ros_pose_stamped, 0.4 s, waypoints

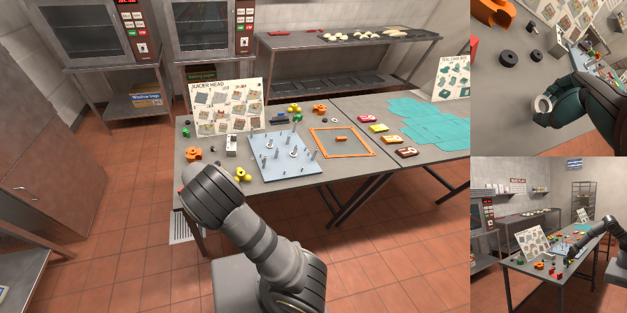R 492 130 37, 0 0 -100, 77 -64 0, 30, tips 13 17 104, 18 60 105, 3 60 105. Base. Head -12 47. Camera 18 143 713, 67 -14 -73, -20 -98 0
pose: {position: {x: 0.4921, y: 0.1298, z: 0.0368}, orientation: {x: -0.906, y: -0.424, z: 0.000, w: 0.001}}
gripper: {position: 0.0300}
thumb: {thumb_x: 0.0129, thumb_y: 0.0174, thumb_z: 0.1042}
index: {index_x: 0.0180, index_y: 0.0600, index_z: 0.1050}
middle: {middle_x: 0.0030, middle_y: 0.0599, middle_z: 0.1052}
base: {forward: 0.0000, left: 0.0000, turn_left: 0.000}
head: {pan: -0.202, tilt: 0.819}

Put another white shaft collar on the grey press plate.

pose: {position: {x: 0.5086, y: -0.0016, z: 0.0985}, orientation: {x: -0.843, y: -0.539, z: 0.001, w: 0.000}}
gripper: {position: 0.0150}
thumb: {thumb_x: 0.0138, thumb_y: 0.0275, thumb_z: 0.1026}
index: {index_x: 0.0176, index_y: 0.0526, index_z: 0.1033}
middle: {middle_x: 0.0032, middle_y: 0.0560, middle_z: 0.1042}
base: {forward: -0.0002, left: 0.0003, turn_left: 0.000}
